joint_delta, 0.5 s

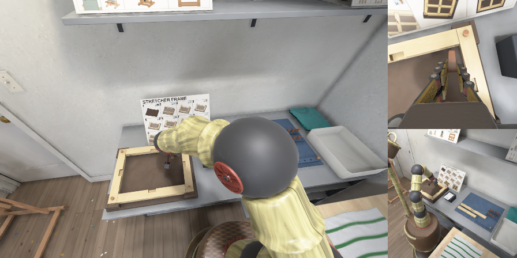R joints -39 0 36 101 -32 30 69, 502 295 890, 37 -4 -93, -7 -100 2, 19. Torso joints 121. Base. Camera 54 196 1610, 66 -1 -75, -1 -100 0

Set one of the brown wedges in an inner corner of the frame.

R497513527492466470530481 B500500500
